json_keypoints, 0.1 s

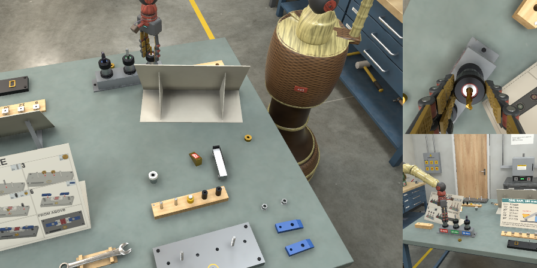R 368 -677 124, 2 -2 -100, 40 92 -1, 48. Base. Camera 1595 -202 1146, -63 -12 -76, -23 97 4
{"arm": {"points": [366.0, -675.4, 244.1, 354.4, -708.8, 124.4, 381.5, -646.0, 123.8]}, "base": [0.0, 0.0, 0.000]}

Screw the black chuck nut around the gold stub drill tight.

{"arm": {"points": [364.8, -675.5, 244.0, 350.5, -713.7, 124.3, 382.6, -641.1, 123.6]}, "base": [0.2, 0.0, 0.000]}
